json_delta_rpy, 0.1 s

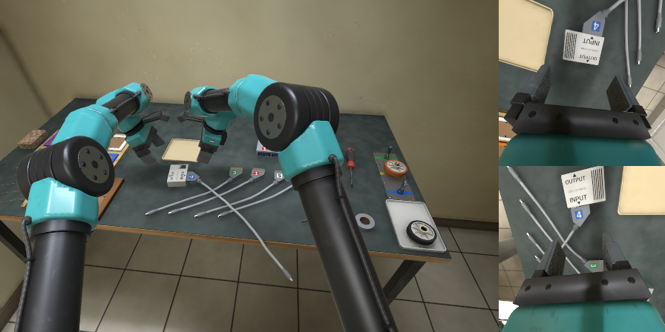R 771 -37 932, 8 39 -92, 98 -18 1, 63. L 815 119 926, -7 -40 -91, -98 18 -1, 94. Camera 51 -19 1508, 72 -17 -67, -23 -97 0

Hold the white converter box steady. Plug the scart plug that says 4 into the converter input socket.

{"right": {"position": {"x": -0.3, "y": -2.9, "z": 5.2}}, "left": {"position": {"x": 0.4, "y": 1.4, "z": 5.2}}}
